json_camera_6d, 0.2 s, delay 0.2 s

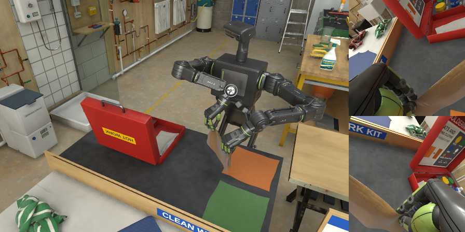R 202 65 1330, 1 85 52, -93 20 -31, 0, tips 15 38 123, 26 46 124, 2 47 124, -10 43 56, -22 42 51. L 250 164 1180, -2 77 64, 99 -8 12, 0, tips 16 -32 123, 24 -45 124, 5 -42 123, -10 -43 56, -22 -42 51. Base. Camera 996, 1 -83 -56
{"right": {"position": [0.202, 0.065, 1.330], "rotation": [0.372, 0.477, -0.796, -0.928, 0.205, -0.311], "gripper": 0.000, "thumb": [0.015, 0.038, 0.123], "index": [0.026, 0.046, 0.124], "middle": [0.002, 0.047, 0.124], "ring": [-0.010, 0.043, 0.056], "little": [-0.022, 0.042, 0.051]}, "left": {"position": [0.250, 0.164, 1.180], "rotation": [-0.143, -0.635, 0.760, 0.990, -0.077, 0.122], "gripper": 0.000, "thumb": [0.016, -0.032, 0.123], "index": [0.024, -0.045, 0.124], "middle": [0.005, -0.042, 0.123], "ring": [-0.010, -0.043, 0.056], "little": [-0.022, -0.042, 0.051]}, "base": [0.000, 0.000, 0.000]}

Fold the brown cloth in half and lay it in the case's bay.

{"right": {"position": [0.200, 0.066, 1.330], "rotation": [0.372, 0.476, -0.797, -0.928, 0.205, -0.311], "gripper": 0.000, "thumb": [0.018, 0.059, 0.115], "index": [0.020, 0.037, 0.120], "middle": [0.005, 0.039, 0.119], "ring": [-0.011, 0.043, 0.056], "little": [-0.022, 0.042, 0.051]}, "left": {"position": [0.248, 0.165, 1.180], "rotation": [-0.143, -0.635, 0.760, 0.990, -0.078, 0.121], "gripper": 0.000, "thumb": [0.017, -0.049, 0.117], "index": [0.020, -0.037, 0.120], "middle": [0.005, -0.036, 0.119], "ring": [-0.011, -0.043, 0.055], "little": [-0.022, -0.041, 0.051]}, "base": [0.004, 0.001, -0.150]}
